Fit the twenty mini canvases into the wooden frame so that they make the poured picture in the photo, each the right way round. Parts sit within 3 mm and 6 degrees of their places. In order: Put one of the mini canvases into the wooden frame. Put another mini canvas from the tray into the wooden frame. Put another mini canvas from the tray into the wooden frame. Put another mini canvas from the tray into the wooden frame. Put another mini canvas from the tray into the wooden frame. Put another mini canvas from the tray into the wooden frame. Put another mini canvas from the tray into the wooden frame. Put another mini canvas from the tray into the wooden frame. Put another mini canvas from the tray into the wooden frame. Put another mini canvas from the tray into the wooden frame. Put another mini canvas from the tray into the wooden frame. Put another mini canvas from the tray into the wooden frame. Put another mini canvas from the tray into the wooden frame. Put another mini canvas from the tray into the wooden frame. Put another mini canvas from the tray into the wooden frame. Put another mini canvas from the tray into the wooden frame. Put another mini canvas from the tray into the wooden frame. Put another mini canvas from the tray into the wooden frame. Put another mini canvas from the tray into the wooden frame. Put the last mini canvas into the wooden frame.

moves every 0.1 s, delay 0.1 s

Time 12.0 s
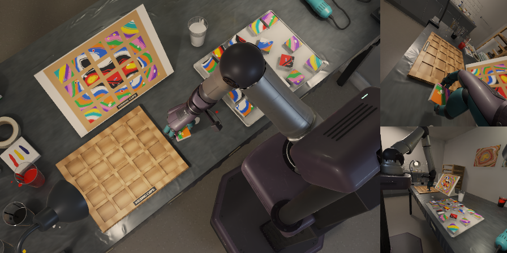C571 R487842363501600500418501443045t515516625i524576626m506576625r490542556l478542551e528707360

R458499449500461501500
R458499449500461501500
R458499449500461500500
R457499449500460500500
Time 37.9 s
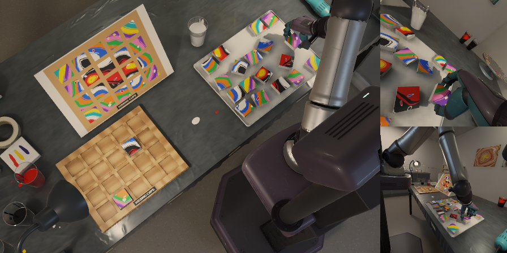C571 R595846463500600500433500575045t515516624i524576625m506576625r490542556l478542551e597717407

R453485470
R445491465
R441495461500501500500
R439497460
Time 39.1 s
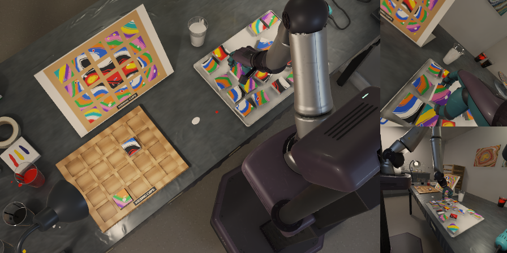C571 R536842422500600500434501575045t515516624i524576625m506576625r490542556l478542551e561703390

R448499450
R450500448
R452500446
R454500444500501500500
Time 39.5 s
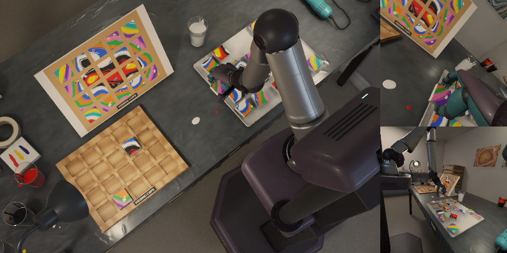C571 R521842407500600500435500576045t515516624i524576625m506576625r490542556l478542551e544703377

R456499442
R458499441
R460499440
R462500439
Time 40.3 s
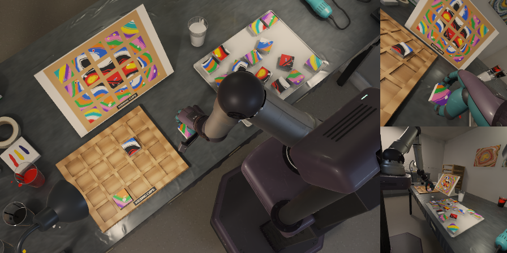C571 R493842365500600500436500577045t515516624i524576625m506576625r490542556l478542551e527704337

R469502447e497509439
R473503452e499510450
R478505460500501500500e499511462
R482507467e498511472
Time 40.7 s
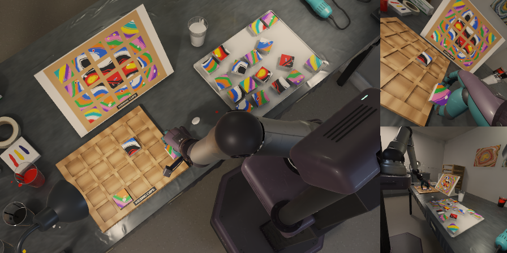C571 R484843349500600500436500577045t515516624i524576625m506576625r490542556l478542551e527707319

R487508476e496511481
R491509484e494510488
R496509492e493509493
R498509497
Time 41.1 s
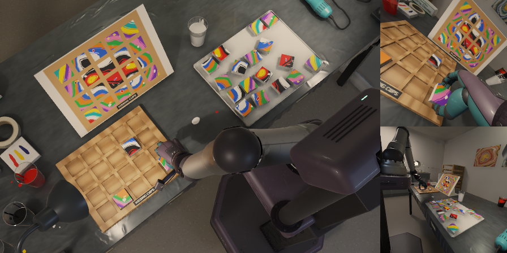C571 R481846344500600500437500577045t515516624i524576625m506576625r490542556l478542551e525710314

R500507499
R500505500
R501503500
hold
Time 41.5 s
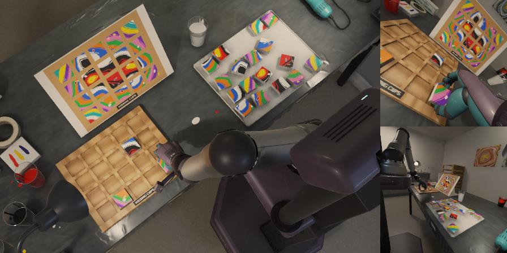C571 R481848343500600500437500577045t515516624i524576625m506576625r490542556l478542551e524712313

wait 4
R502499501
R503500501
hold
Rt500515498m500493499r500501499
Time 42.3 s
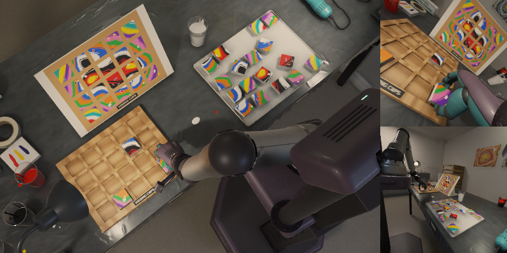C571 R481849344500600500436500577045t515516624i524576625m506576625r490542556l478542551e523712313

hold
hold
R501503500
R501506500
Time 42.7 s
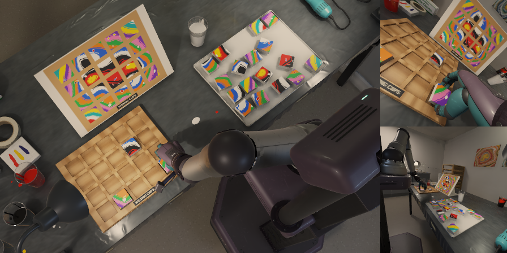C571 R481849344500600500436500577045t514516624i524576625m507576625r490543556l478542551e523713313

R501508499
R501508500
R502507500
R502505500
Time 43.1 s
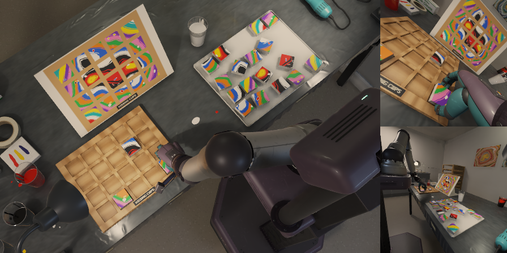C571 R481851343500600500436500577045t514516624i524576625m507576625r490543556l478542551e521715313

R501502500
hold
hold
R501500500t501511498i499494499m500494498
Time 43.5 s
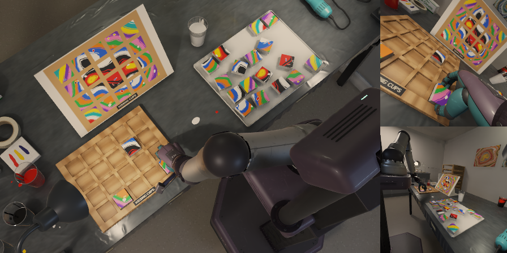C571 R482852343500600500437500577045t514516624i524576625m507577625r490543556l478542551e521715313

R501501500t500504500i500498500m500498500
Rt500499500i500501500m500501500
Rt500497500i500503500m500503500
Rt500495500i500505500m500505500
Rt500495500i500506500m500507500r500500503l500499501
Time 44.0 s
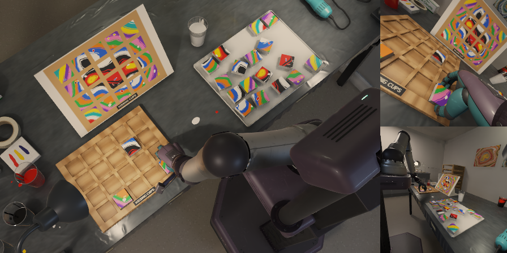C571 R482853343500600500437500577050t514514624i524578625m507578625r490543556l478542551e520716313

Rt500495500i500504500r500499504l501498505
Rt501498500m500505500r500498507l500499504
Rt501500500r500499504l500499503
Rm499502500r500501504l500500502
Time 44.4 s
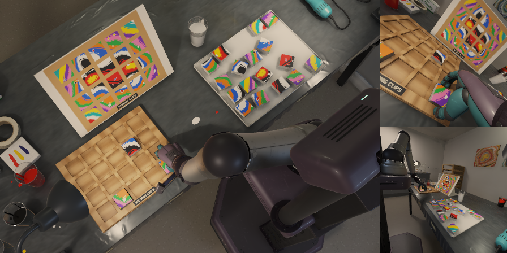C571 R482853343500600500436500577060t515509624i524583625m507584625r490541561l478540555e520716313

R501496501t500501500r500500502
R501489501m499500500r500500502l501500502
R502481502m500498500
R504474505r500500502l500500502
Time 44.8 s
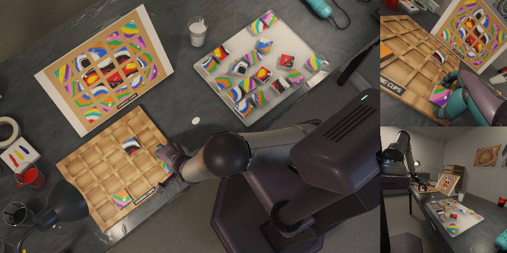C571 R481850344500600500436500577059t515510624i524583625m506585625r490541564l479540557e522713313

R509474516r500499501
R516479531500499500500r500499501
R524487546r500499501l501500501
R530493557500498500500
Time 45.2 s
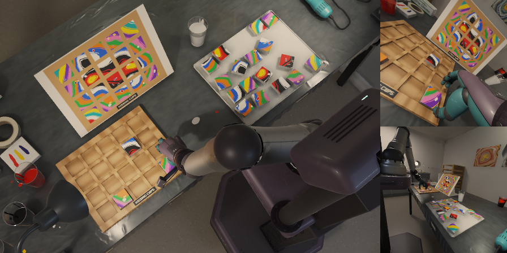C571 R484843350500600500436500577058t515510624i524583625m506584625r490540566l478540559e527707320

R533496563l501499501
R535498565499498500500
R535498565499498500500
R535499564500498500500
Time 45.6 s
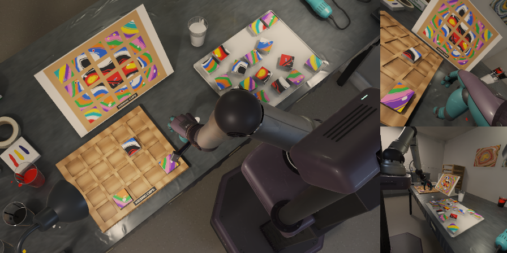C571 R496842374501600500434501576058t515510624i524583625m506584625r490540566l479539560e527704342

R535499564500498500500
R537499564500498500500
R540499562500498500500
R543499560500498501500
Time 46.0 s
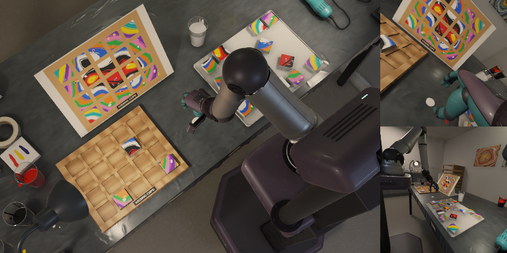C571 R507842395501600500433501574058t515510624i524583625m506584625r490540566l479539560e534703365

R547499557500498501500
R551500554500498500500
R555500551500498500500
R558499547500498500500
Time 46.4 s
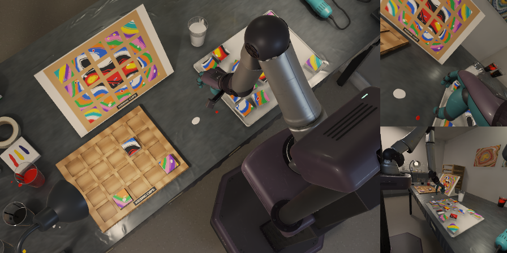C571 R521842412501600500431501573058t515510624i524583625m506584625r490540566l479539560e549703383

R561499542500498500500
R565499538500498500500e558502528
R567499533
R569500528500498500500
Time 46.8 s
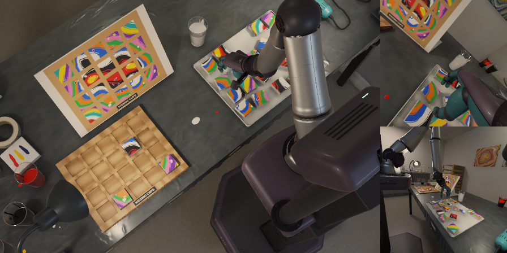C571 R540842426501600500430501571058t515510624i524583625m506584625r490540566l479539560e568704394

R570500524
R572500519500498500500
R573500516500498500500
R573500512500498500500
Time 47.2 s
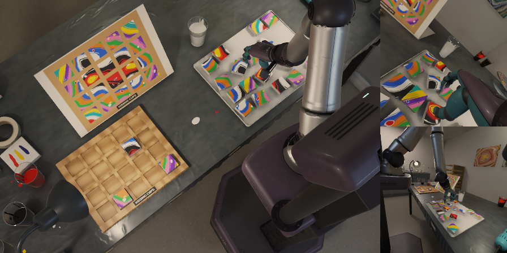C571 R566842436500600500428501569058t515510624i524583625m506584625r490540566l479539560e587705397

R573500511500498500500
R573501510500498500500
R571502510500498500500
R566503509500498500500
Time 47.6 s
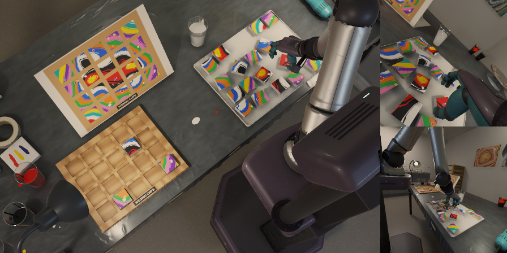C571 R588842440500600500427500568058t515510624i524583625m506584625r490540566l479539560e599708399

R559503508500498500500
R550504506500498500500
R542505505500498499500
R533507504500498499500
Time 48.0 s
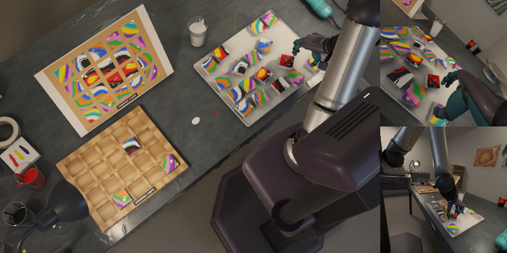C571 R607843443500600500425500566058t515510624i524583625m506584625r490540566l479539560e606712401

R524507503
R515507501500499500500
R508505500
R503503500
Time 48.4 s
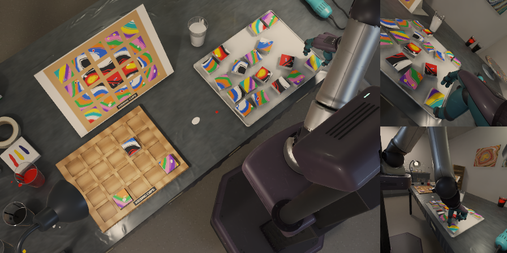C571 R615846444500600499424500565058t515510624i524583625m506584625r490540566l479539560e609716403

hold
R500500499
hold
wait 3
R499499498
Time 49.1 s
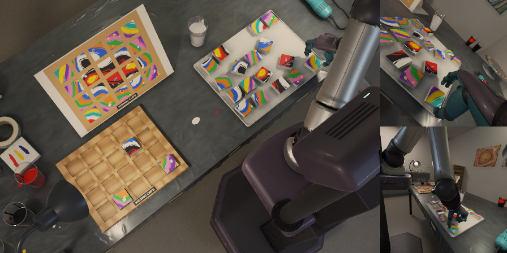C571 R615847444500600500424500565058t515510624i524583625m506584625r490540566l479539560e609716404

hold
R499499498
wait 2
R499505499
R499512499
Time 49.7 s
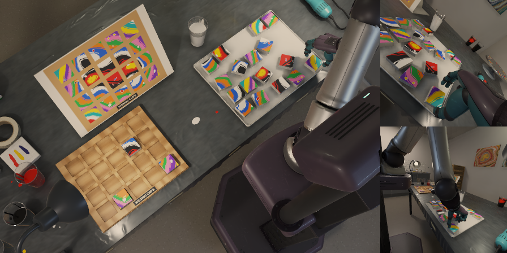C571 R615846444500600500424500565058t515510624i524583625m506584625r490540566l479539560e609716404

R499516499
R500516499
R500512499
R500510499
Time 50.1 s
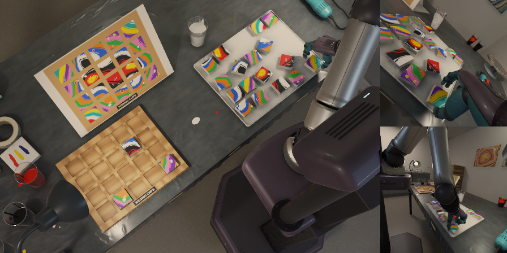C571 R615852444500600499424501565058t515510624i524583625m506584625r490540566l479539560e611720406

R500506499
R500504499
R500502499
hold
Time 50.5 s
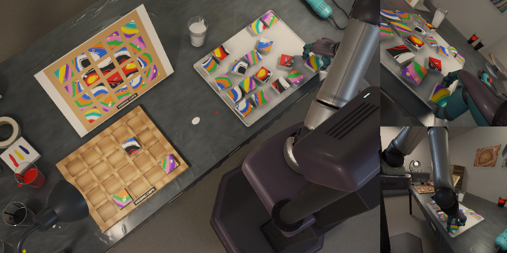C571 R615854444500600500424501565058t515510624i524583625m506584625r490540566l479539560e611722407

hold
hold
Rt500505500i500495500m500495500
hold
Rt500505500i500495500m500495500
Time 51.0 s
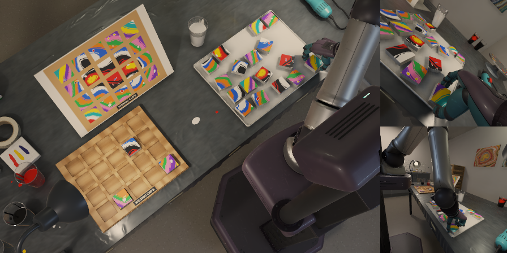C571 R615854444500600500424500565052t515513624i524580625m506580625r490540566l479539560e611722407

Rt500504500i500495500m500495500
Rt500504500i500495500m500495500
Rt500499500i500499500m500495500
Rt500505500i500499500m500499500r500500499l500500499
Rt501511499i499496500m500497499r500500497l500500498
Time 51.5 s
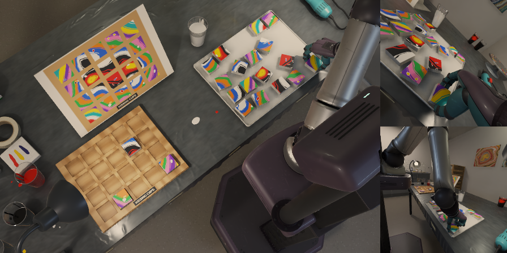C571 R615854444500600500424500565048t515514625i524577626m506576626r490540566l479539559e611722407

R500498499t501517498i499493499m500496498l501500497
R499493499t501515498m500494498r500500497
R499486499500499500500t501516497i500491498m500492498r500500497l501501497
R497477498500497500500r500500497
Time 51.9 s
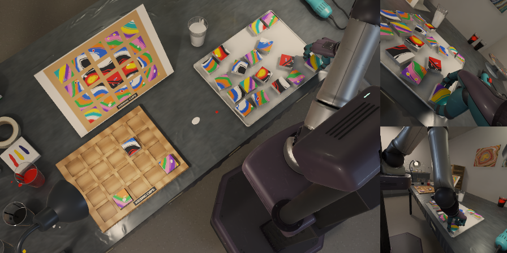C571 R615852444500600500424500564045t515516624i524576625m506577625r490540562l479539556e611720406

R493471496500495500500r500500497l500500498
R480472491500491500500r500500497l500500498
R464478486500488500500
R449486481500487500500r500501497l500501498
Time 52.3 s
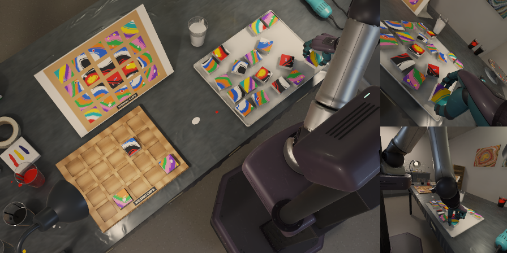C571 R607843441500600500417500556045t515516624i524576625m506576625r490540559l479540553e605713402

R440492477500486500500e478483490
R436495475500486500500e479485491
R435497475500486500500r500501499l500501499
R434498475500486500500
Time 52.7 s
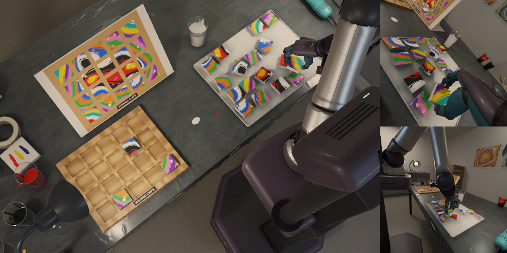C571 R589842434501600500410501544045t515516624i524576625m506576625r490541557l479541552e598708399

R434499474500486501500
R434499474500486501500r499501499l500501499
R435499474500486500500
R434499475500486500500
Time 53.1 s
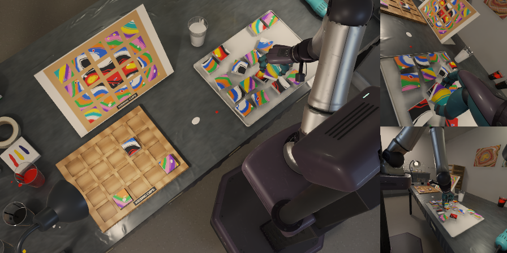C571 R564842425501600500404501527045t515516624i524576625m506576625r490542556l478542551e589706398

R434499475500486500500
R435499475500486501500e475499499
R435499474500486501500e475500499
R435499474500486501500e473502499
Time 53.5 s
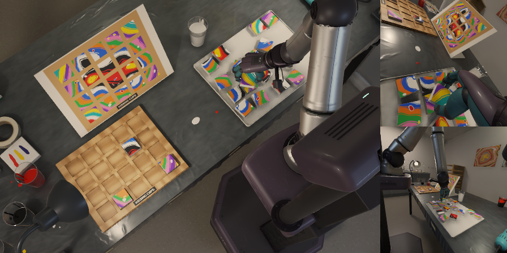C571 R545842417500600500401500513045t515516624i524576625m506576625r490542556l478542551e580705397

R435499475500485500500e470503499
R434499475500486500500
R435499475500486500500
R435499475500486501500
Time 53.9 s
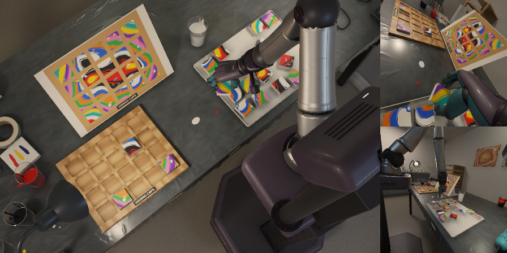C571 R521842408501600500400501495045t515516624i524576625m506576625r490542556l478542551e570706396

R435499475500486501500
R435499475500486501500
R435499475500486500500
R434499475500486500500
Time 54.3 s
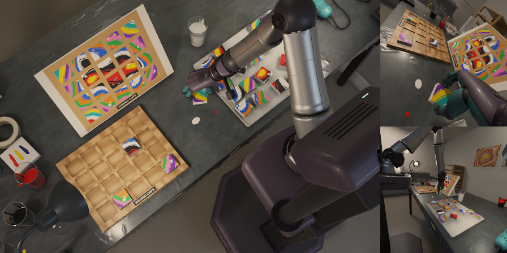C571 R501842401501600500402500480045t515516624i524576625m506576625r490542556l478542551e557708394

R435499475500486500500
R435500475500486501500
R436500475500486501500
R438501476500486501500e458517481
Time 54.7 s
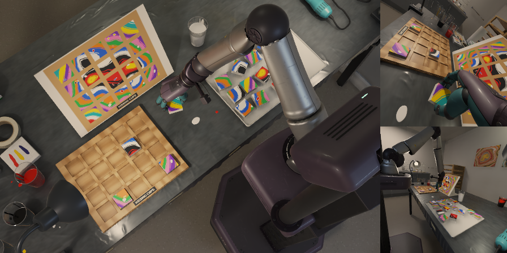C571 R479842392501600500407500465045t515516624i524576625m506576625r490542556l478542551e541712388

R441501477501486501500e459519480
R447502480501486500500e463520482
R453503482500486500500
R461505485500486500500
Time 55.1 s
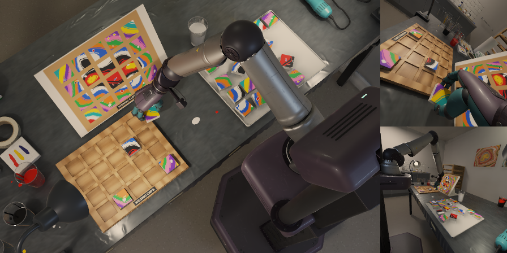C571 R461843385501600500414501450045t515516624i524576625m506576625r490542556l478542551e528719381

R468506487500487501500
R477507491500489501500
R485508494500491501500
R492508497
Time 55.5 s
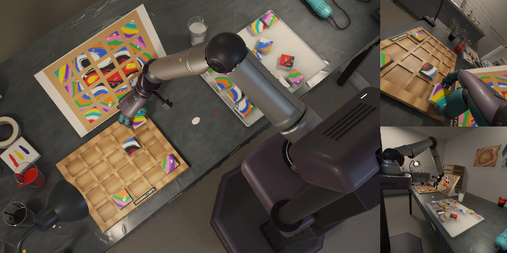C571 R451846381501600500421500438045t515516624i524576625m506576625r490542556l478542551e521725379

R497508499
R500507499
hold
R501502500
